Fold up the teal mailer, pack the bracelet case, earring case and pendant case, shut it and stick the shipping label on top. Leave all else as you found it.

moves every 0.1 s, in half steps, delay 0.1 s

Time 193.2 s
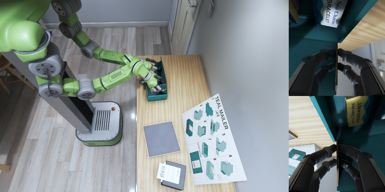C559 R530720393563578497509497600000t518495646i518508646m482507646r482494646e420687371 L526722439577559525467503594000t518506646i518493645m482493646r482506646e409696458

R485512501503498478500 L486510496504500480500
R483514499502498476500 L484512497502500476500
R483518499501498472500i500478489m500477487 L485516499504502473500
R484520497502494468500 L485518499507506470500
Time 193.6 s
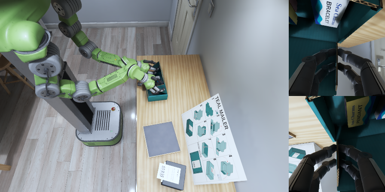C559 R528721393572570499508494600000t518495646i518508646m482507646r482494646e412691368 L524724438584548526467506594000t518506646i518493645m482493646r482506646e404698460

R482524496499490466500 L485520501508510468500i500520489r500474485
R484526495498488465500 L486522503510512467500
R484526495496486463500 L484522503512514466500
R485528493496488463500 L486524503512514466500
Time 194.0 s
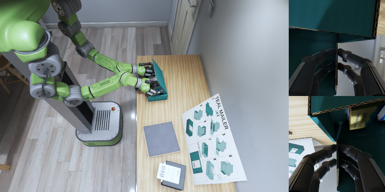C559 R526725392586551503501493600000t518495646i518508646m482507646r482494646e400695364 L521726439593527524474507596000t518506646i518493645m482493646r482506646e397701464

R488522496497490472500 L490518501511510475500
L496510499
L499504498501502497500
hold
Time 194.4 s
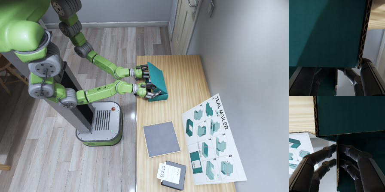C559 R524728392593535508493495600000t518495646i518508646m482507646r482494646e393697361 L519729439598509518481504598000t518506646i518493645m482493646r482506646e394703466

hold
Rt500516492i500479489m500479488
Rt500508497i500490496m500489495r500511495
Rt500499500i500499500m500499500r500500501
Ri500501500m500501500r500499500
Rt500499500i500502500m500502500r500499500
Rt500499499i500502499m500502499r500499499
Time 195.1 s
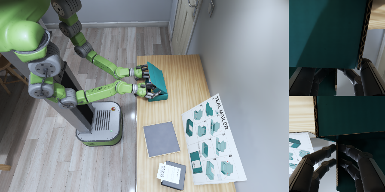C559 R524728392593535508493495600000t518493647i518509647m482508647r482492647e393698361 L519729439598509518482505598000t518506646i518493646m482493646r482506646e394703466

Rt500498499i500503499m500503499r500498499
Rt500493499i500505500m500505500r500494499
Rt500493500i500504501r500494500
Rt500494500
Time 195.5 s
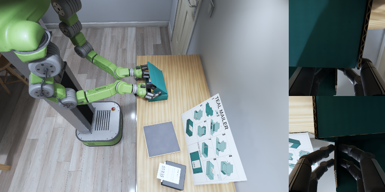C559 R524728392593535508493495600007t518489646i518512646m482511646r482489646e393698361 L519729439598509518482505598000t518506646i518493645m482493646r482506646e394703466

Rr500499501
Rm500501500
Li500520490m500523488r500474484
R482494498t500501500
R456488496499500498500t500502500
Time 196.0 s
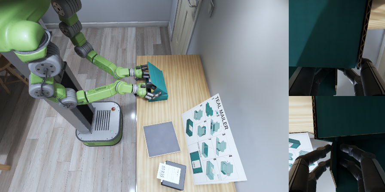C559 R524728392593535509493495600016t518482646i518514647m482514646r482485647e393698361 L519729438598509518482505598000t518506646i518493646m482493646r482506646e394703466

R437482496501500496500t500503500
R431480496
R447476488501506504500t500502499i500495499m500496499r500506498
R471470478502512518500t500501500i500501500m500501500r500502499 L499502503
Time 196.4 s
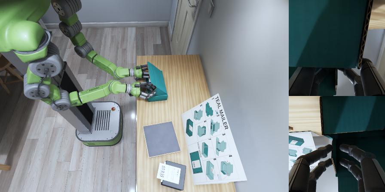C559 R513725391594533509493495600014t518485647i518514647m482514646r482484647e383696357 L519729438598509518482505598000t518506645i518493646m482493647r482506646e394703466

R491466474502514531500i500501500m500501500
R495466472502514535500
R495468472503514535500
R495466472504516537500
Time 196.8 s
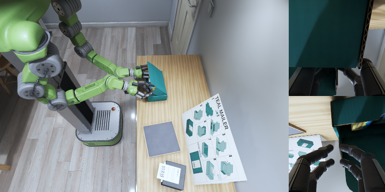C559 R509719385587550501502493600013t518486646i518514647m482514646r482486646e383692357 L519729438598509517482504598000t518506645i518493646m482493647r482506646e394703466

R495466472502516537500
R495466472502516537500
R496466476505518534500
R501466483510522530500
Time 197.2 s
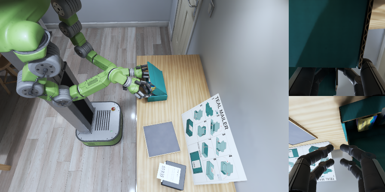C559 R507713380572570494515493599013t518486646i518515647m482515646r482486646e391688361 L519729438598509517482504598000t518506645i518493646m482493647r482506646e394703466

R503466490515526525500
R506468498517530519500
R507470502518530515500
R508472506519530513500
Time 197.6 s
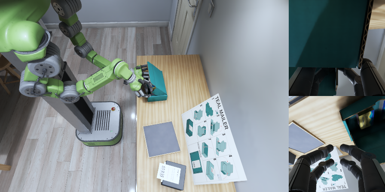C559 R507707377557582490533488593013t518486646i518515647m482515646r482486646e402684364 L519729438598509517482504598000t518506645i518493646m482493647r482506646e394703466

R506472504519530513500e546480512
R506470504519532513500
R508470504520532514500
R508472504520530514500
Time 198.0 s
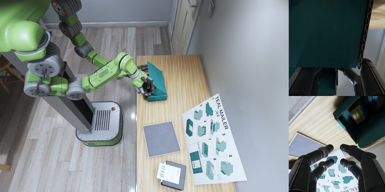C559 R508702378548587490552481584013t518486646i518515647m482515646r482486646e411679367 L519729438598509517482504598000t518506645i518493646m482493647r482506646e394703466

R506474506519530513500e542474507
R506478511519532513500e541482507
R507484521518532511500e541486509
R509492533517532511500e538488512
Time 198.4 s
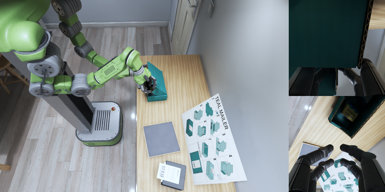C559 R509696379536593493573476564013t518486646i518515647m482515646r482486646e420674368 L519729438598509517482504598000t518506645i518493646m482493647r482506646e394703466

R508500542516532509500e536490513
R508504548516534509500
R508506548516534509500
R508504548516534509500
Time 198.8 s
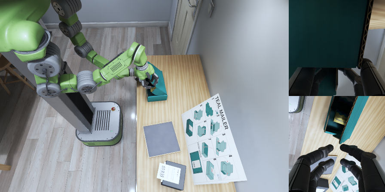C559 R511696386529596496586475545013t518486646i518515647m482515646r482486646e427671371 L519729438598509517482504598000t518506645i518493646m482493647r482506646e394703466

R506504555516532509500
R501506570515530507500
R491508585512522504500
R482508597507512502500
